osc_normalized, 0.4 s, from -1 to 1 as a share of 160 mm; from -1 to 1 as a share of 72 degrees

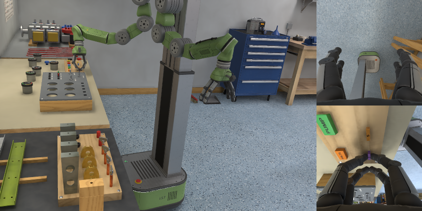R 436 -326 52, 4 34 -94, -99 14 0, 3, tips 18 -9 147, 18 10 147, -18 6 147, -18 -7 146. L 3 633 169, 0 0 -100, 100 -3 0, 126, tips 18 74 147, 18 -74 147, -18 -74 147, -18 74 147. Base. Camera 844 1714 647, -42 -83 -37, -91 41 9

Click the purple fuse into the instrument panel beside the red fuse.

[0.005, -0.003, 0.003, 0.000, 0.000, 0.000, 0.99, 0.000, 0.178, -0.140, 0.000, -0.232, -0.231, 0.000, -0.225, -0.231, 0.000, 0.225, -0.225, 0.000, 0.000, 0.000, 0.000, 0.000, 0.000, -1.00, 0.000, 0.000, 0.000, 0.000, 0.000, 0.000, 0.000, 0.000, 0.000, 0.000, 0.000, 0.000, 0.000, 0.000, 0.000]
